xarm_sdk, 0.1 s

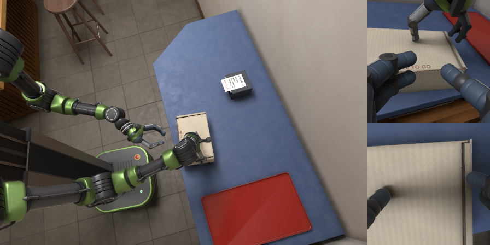R 640 -68 98, 29 -7 -95, -3 -100 6, 89, tips 0 -51 145, 12 48 146, -12 62 146. L 472 3 163, 91 -28 -31, -27 -96 8, 26, tips 0 22 145, 12 -21 147, -12 -21 146. Base. Camera 607 -314 1137, -2 35 -93, 98 -18 -9
right.set_servo_cartesian([640.2, -68.5, 98.5, 176.2, -17.1, -0.4])
right.set_gripper_position(597)
right.move_thumb(0.0, -50.9, 144.8)
right.move_index(11.5, 47.7, 146.5)
right.move_middle(-11.5, 62.1, 146.3)
left.set_servo_cartesian([472.4, 3.5, 163.2, 166.1, -71.2, -2.7])
left.set_gripper_position(174)
left.move_thumb(0.0, 21.6, 145.2)
left.move_index(11.5, -21.3, 146.7)
left.move_middle(-11.5, -21.2, 146.5)
base.move(0.0, 0.0, 0.0)

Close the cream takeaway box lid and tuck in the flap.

right.set_servo_cartesian([639.2, -72.6, 82.5, 174.0, -16.5, -0.3])
right.set_gripper_position(568)
right.move_thumb(0.0, -50.5, 145.8)
right.move_index(11.5, 48.4, 146.5)
right.move_middle(-11.5, 51.5, 146.8)
left.set_servo_cartesian([473.8, 1.8, 162.1, 166.3, -71.2, -2.8])
left.set_gripper_position(172)
left.move_thumb(0.0, 21.4, 144.8)
left.move_middle(-11.5, -21.2, 146.2)
